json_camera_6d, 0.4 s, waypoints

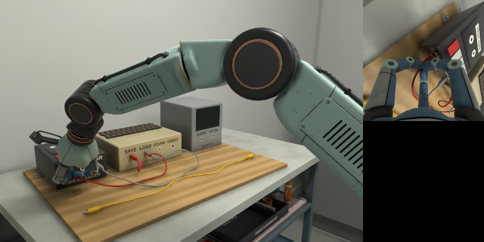R -278 137 789, -37 68 63, 42 -48 77, 2, tips 0 -10 133, 5 3 130, -9 6 134. Base. Camera 1256, 0 -97 -24
{"arm": {"position": [-0.278, 0.137, 0.789], "rotation": [-0.826, -0.552, 0.113, 0.423, -0.476, 0.771], "gripper": 0.002, "thumb": [0.000, -0.010, 0.133], "index": [0.005, 0.003, 0.130], "middle": [-0.009, 0.006, 0.134]}, "base": [0.000, 0.000, 0.000]}

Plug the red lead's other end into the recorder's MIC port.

{"arm": {"position": [-0.286, 0.135, 0.796], "rotation": [-0.826, -0.553, 0.111, 0.423, -0.477, 0.771], "gripper": 0.000, "thumb": [0.000, -0.003, 0.129], "index": [0.002, 0.001, 0.128], "middle": [0.000, 0.000, 0.127]}, "base": [0.000, 0.000, 0.000]}
